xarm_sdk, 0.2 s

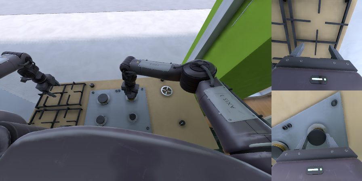R 454 111 927, 0 1 -100, -7 -100 -1, 63. L 381 660 946, 1 0 -100, 97 25 0, 88. Base. Head 10 58. Camera 124 18 1536, 52 9 -85, 17 -98 0
right.set_servo_cartesian([453.7, 111.4, 927.1, -179.7, 0.0, -4.1])
right.set_gripper_position(486)
left.set_servo_cartesian([381.3, 659.9, 946.4, 179.8, 0.3, 104.6])
left.set_gripper_position(677)
base.move(0.0, 0.0, 0.0)
head.move(10.0, 58.1)

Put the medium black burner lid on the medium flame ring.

right.set_servo_cartesian([453.2, 109.9, 926.5, -179.6, 0.0, -4.1])
right.set_gripper_position(446)
left.set_servo_cartesian([381.3, 659.2, 947.0, 179.8, 0.3, 104.6])
base.move(0.0, -0.2, 0.0)
head.move(10.1, 58.1)
